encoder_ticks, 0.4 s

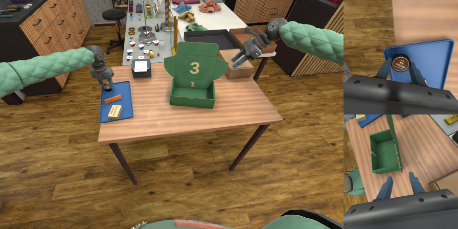R joints 80 63 -86 90 116 -64 -59, 844 -389 201, 12 58 -80, 98 -20 0, 44. L joints 77 41 -93 75 83 -76 23, 917 321 28, 0 0 -100, -21 -98 0, 47. Torso joints 713. Head -5 50. Camera 142 -8 667, 63 -5 -77, -8 -100 0
2961,2760,1074,3073,3368,1321,1373,44,2926,2517,992,2906,2993,1179,2314,47,713,1996,2616

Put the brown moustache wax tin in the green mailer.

2962,2760,1072,3073,3368,1322,1372,44,2943,2521,982,2913,3005,1174,2315,37,713,1996,2616
